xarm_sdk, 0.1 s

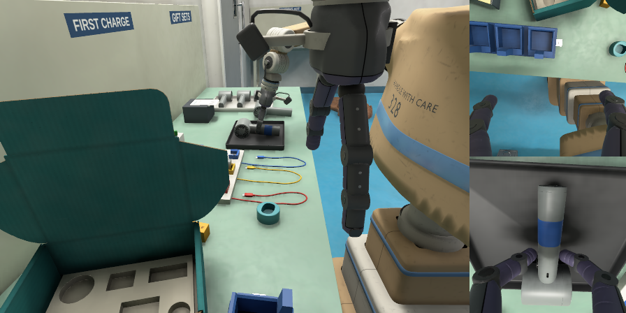R 368 -468 36, 25 -3 -97, 12 99 0, 28, tips 0 -22 146, 0 22 147. L 319 239 273, 0 0 -100, 0 -100 0, 126, tips 0 75 146, 0 -74 147. Base. Camera 397 482 419, 6 -88 -47, -100 -4 -5
right.set_servo_cartesian([367.6, -468.0, 36.3, 180.0, 14.8, 173.4])
right.set_gripper_position(187)
right.move_thumb(0.0, -22.1, 146.2)
right.move_index(0.0, 22.2, 147.0)
left.set_servo_cartesian([318.8, 239.2, 273.1, -179.9, 0.1, 0.0])
left.set_gripper_position(850)
left.move_thumb(0.0, 74.6, 146.0)
left.move_index(0.0, -74.0, 146.6)
base.move(0.0, 0.0, 0.0)

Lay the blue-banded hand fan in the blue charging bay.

right.set_servo_cartesian([367.6, -467.7, 33.8, 179.9, 14.9, 173.4])
right.set_gripper_position(56)
right.move_thumb(0.0, -18.4, 146.1)
right.move_index(0.0, 17.6, 147.0)
left.set_servo_cartesian([318.5, 239.3, 273.2, -179.9, 0.1, 0.0])
base.move(0.2, 0.1, 0.0)
